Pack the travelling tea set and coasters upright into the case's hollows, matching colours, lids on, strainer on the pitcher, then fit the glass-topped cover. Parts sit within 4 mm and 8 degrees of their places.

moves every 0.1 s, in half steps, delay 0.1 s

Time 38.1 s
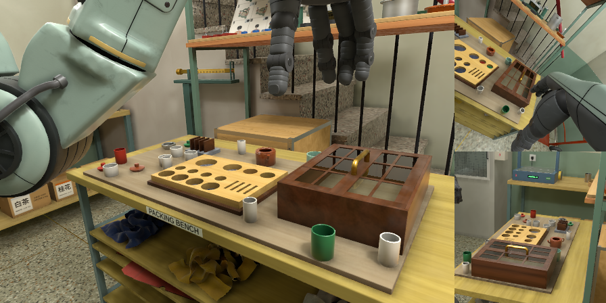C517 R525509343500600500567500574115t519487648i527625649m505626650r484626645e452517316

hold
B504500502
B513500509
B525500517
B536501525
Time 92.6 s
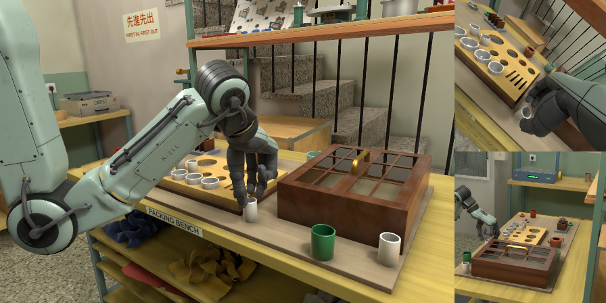C517 R507573395499600500548500588037t520527648i530585650m508582650r487548580e425560358

R500520500t500503500i500496500m500494500
R500512500t500504500i500496500m500494500
Rt500504500i500496500m500494500
Rt500504500i500496500m500494499
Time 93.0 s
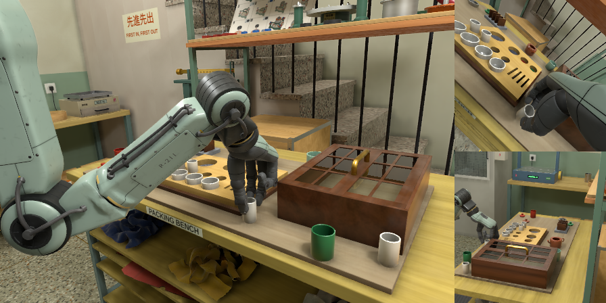C517 R507575395500600500548500588028t520531649i530580650m508575650r487548580e423560358

Rt500499500i500496500m500499499
Ri500496500
Ri500496500
Ri500496500
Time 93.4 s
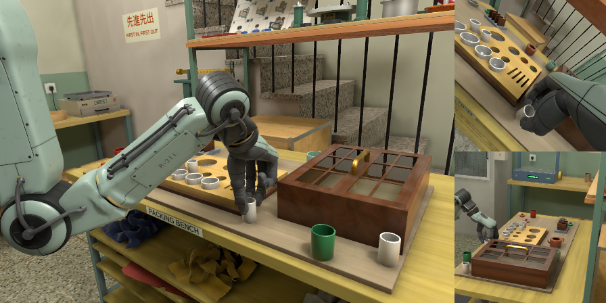C517 R507575395500600500548500588027t520529649i530575650m509575650r487548580e423560358

R500496500i500495500
R500482500500502500500t500504500i500499500
R500464500500504500500t500508499i500499499m500497499r500500498
R497450504500510500500t500510498i500499499r500500496
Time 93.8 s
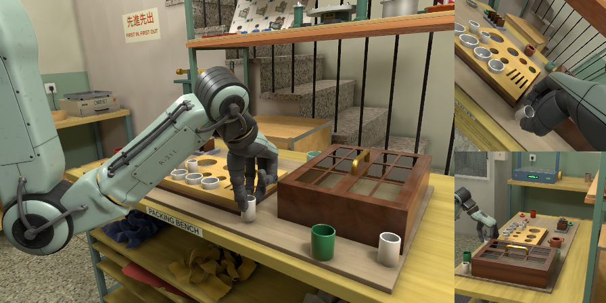C517 R507571395500600500549500587025t520530649i531574650m509574650r487548579e425560358

R495442512500516500500t501509498i499496499m499496499
R485452532500520500500i499495499m499495499r500500496
R474468551500520500500t501508498i499493498r500500497
R468484561500520500500t501510498m500495498r500500497
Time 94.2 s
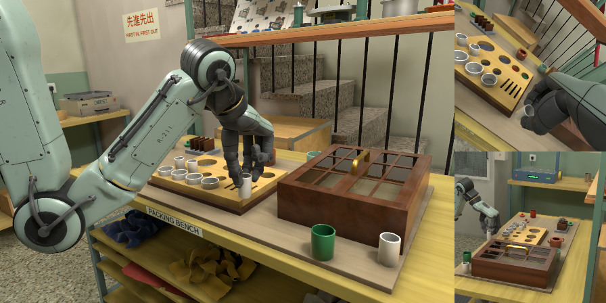C517 R504561402500600500561500579023t520532648i531574650m508573650r487548574e427560359

R464494566500522500500m500495498r500501497
R464500566502522499500r500501497
R466500565502520499500r500501497
R467500564500520500500r500501497
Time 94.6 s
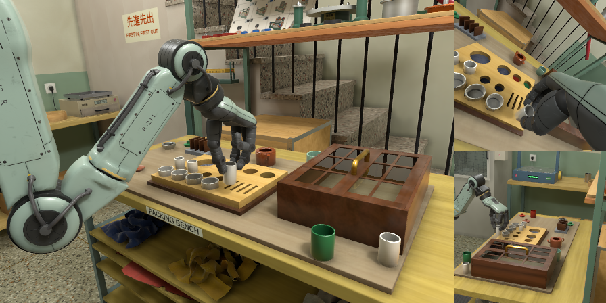C517 R496560417500600500573500568023t520532649i531574650m508573650r487549571e423560359

R466500566500520500500
R465500567503520501500
R465500567503520501500r500502499
R464500570500522500500
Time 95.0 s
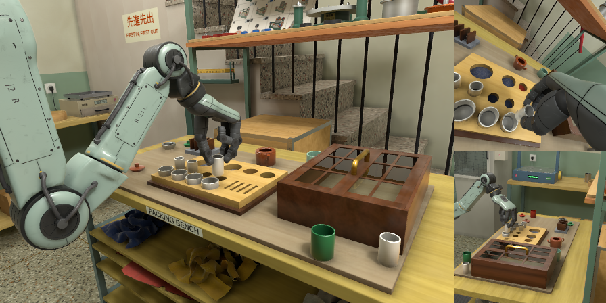C517 R489561432500600500583500555023t520532649i531574650m508573650r487550568e424560362

R463502573500524500500
R465504567503522501500
R468510557503518501500
R479518538501512502500
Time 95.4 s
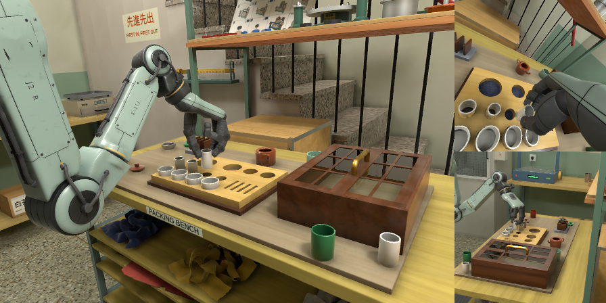C517 R481562446500600500592500540023t520532649i531574650m508573650r487552568e426559370

R492528515501506502500
R500524504
R500512500500502500500t500508499i499496499m500497499
hold
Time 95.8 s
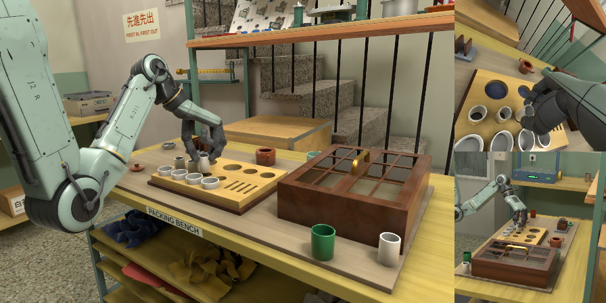C517 R480566448500600500593500537023t520532649i531574650m508573650r487552568e425559369

hold
Rt500508498
R502500499497500499500
R505504502491500496500
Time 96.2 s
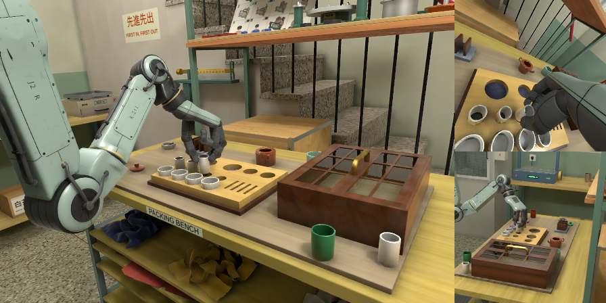C517 R480566448500600499593500536023t520532649i531574650m508573650r487552568e426559370

R506510504489500496500
R503514501
R500520500
R499524498
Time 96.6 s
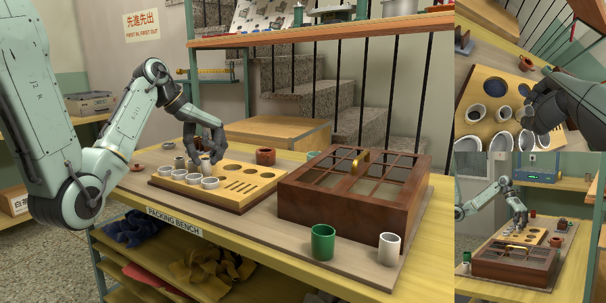C517 R481570449502600494593501536023t520532649i531574650m508573650r487552568e426559370

R500520500
R500510500
hold
hold
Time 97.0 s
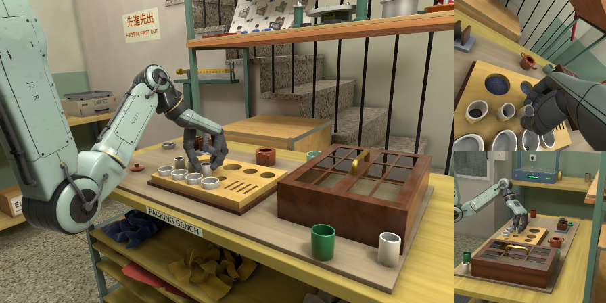C517 R481572449502600494593501536023t520532649i531574650m508573650r487552568e425559369

Rt500506499i499496499m500498499
R500498500t500502500i500499500m500499500
Rt500499500i500501500m500501500
hold
Rt500499500i500501500m500501500
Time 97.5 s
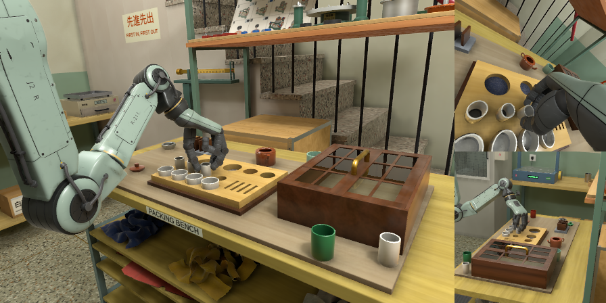C517 R481572449502600495593501536026t520530649i531575650m508574650r487552568e425559369

Ri500501500m500501500
Rt500497500i500503500m500503500
R500496500t500494500i500508500m500509500r500499503
R500478500t500492500i500512500m500513500r500499506
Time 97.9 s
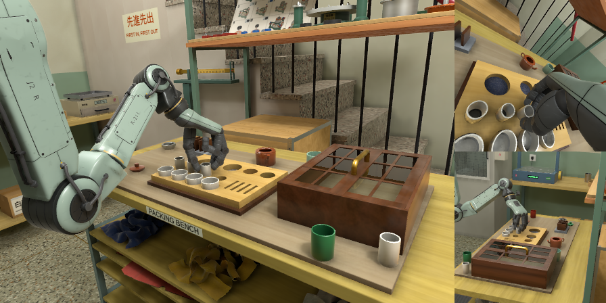C517 R481572448502600495593501536029t519528649i531577650m508576650r487552568e425559369

R500460500t500492500i500511500m500512500r500499506
R502442499500504500500t500496500r500499506
R504428495500508500500t500499500r500498505
R514436484500508500500t500502500m500501500r500498505
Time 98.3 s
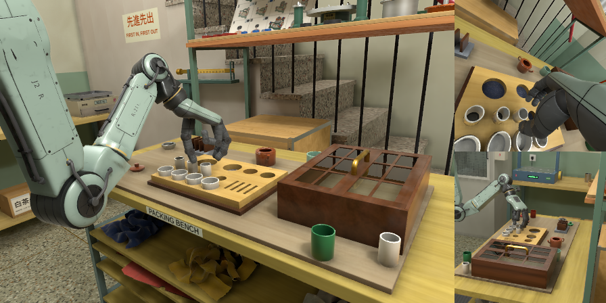C517 R481562448502600495594500535050t519520649i531589650m508589650r487550575e428558376

R530454467500508500500
R548474444500510500500
R562490428500512500500r500500501
R569498420500514500500
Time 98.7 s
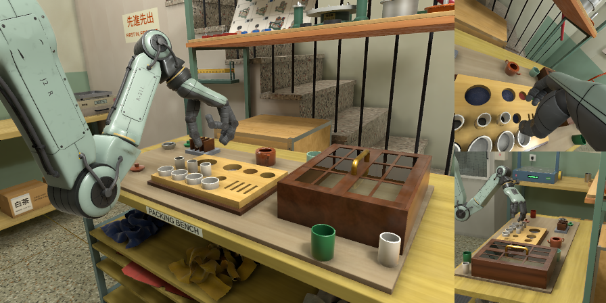C517 R489553439501600496596500528048t519522649i531589650m508590650r487548579e432558376

R569500420500514500500
R569500420500512500500
R569500420499512498500
R571500419501514497500
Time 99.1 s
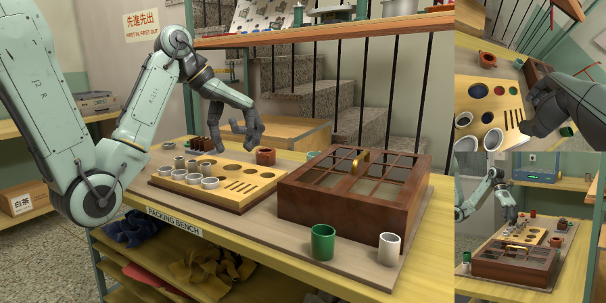C517 R505553421500600496598501518048t519522649i531589650m508590650r487548580e435558371

R569500420501514497500
R569500420499514498500
R572500421499514498500
R570500422499514498500
